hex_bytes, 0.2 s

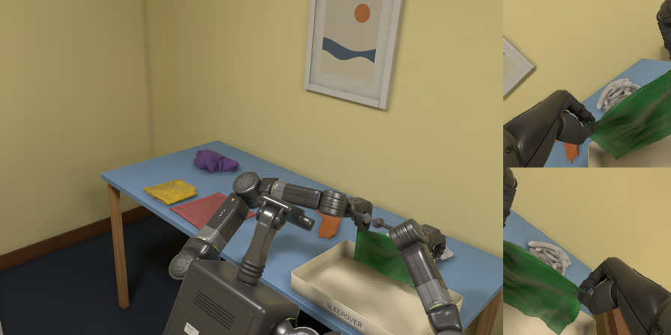R 534 772 1193, 28 92 29, 65 -40 65, 0, tips 17 34 124, 22 50 125, 5 48 126, -12 47 122, -27 49 110. L 389 772 1338, 29 91 29, -65 41 -64, 1, tips 17 -35 125, 22 -52 126, 6 -50 126, -12 -47 122, -28 -49 109. Base. Camera 1721, 1 40 92, 100 -3 0

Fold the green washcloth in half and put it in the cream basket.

7F77E08827E87FF7FFFFE80080080080080080080080080080080080080080080080282688481A800800FFF800800800800800800800800800800800800800800800800800800
